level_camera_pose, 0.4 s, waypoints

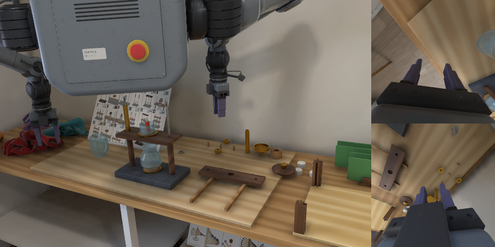R 105 407 1289, -1 100 0, -26 0 96, 35. L -562 467 1251, 0 100 0, 96 0 26, 56. Base. Camera 611, -2 33 95, 100 7 0
R526602572499600500474500596035 L360617563500600500596500526056 B500500500

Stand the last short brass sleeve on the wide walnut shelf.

R554617579499600500474500596035 L360617563500600500596500527056
